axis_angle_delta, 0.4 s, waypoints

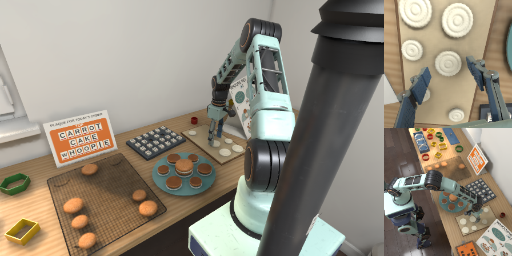R 515 -302 51, 1 -1 -100, -34 94 -1, 73. Base. Camera -157 360 647, 69 -53 -50, -59 -80 3

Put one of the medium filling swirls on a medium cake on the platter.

position: 0.0 0.0 -1.8
base: 0.0 0.0 0.0
